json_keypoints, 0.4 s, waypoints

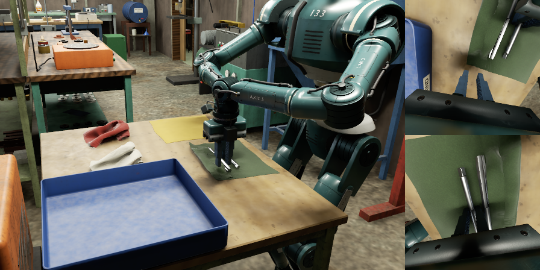R 361 -13 17, 0 0 -100, 100 -3 0, 15. L 441 121 65, 0 0 -100, -100 0 0, 20. Base. Camera 873 958 518, -37 -85 -37, -92 40 2
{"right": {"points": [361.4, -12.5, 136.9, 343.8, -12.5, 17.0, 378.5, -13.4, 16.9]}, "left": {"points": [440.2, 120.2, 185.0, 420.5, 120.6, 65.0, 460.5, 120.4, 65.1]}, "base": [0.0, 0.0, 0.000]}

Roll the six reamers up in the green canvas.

{"right": {"points": [361.5, -12.5, 136.9, 336.4, -12.3, 17.0, 386.0, -13.6, 16.9]}, "left": {"points": [440.2, 120.1, 185.0, 420.6, 120.5, 65.0, 460.5, 120.3, 65.1]}, "base": [-0.2, 0.1, 0.000]}
